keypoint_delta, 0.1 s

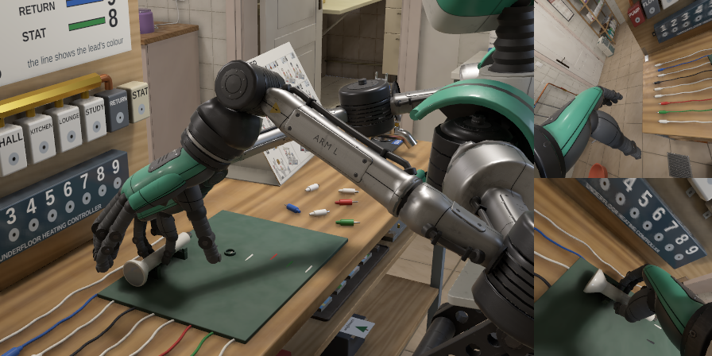R -202 609 1172, 0 100 0, -88 0 48, 19, tips 15 30 124, 24 64 125, 6 64 125, -10 40 65, -21 39 59. L -122 375 728, -1 100 0, 100 1 -1, 96, tips 15 12 123, 21 -106 124, 4 -106 125, -13 -107 122, -28 -104 102. Base. Camera 648, 0 36 93, 100 0 0

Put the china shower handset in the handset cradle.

R500492500485501508514501492t503528489i498488496m499487494r500500498l501500497 L500500500 B500500500
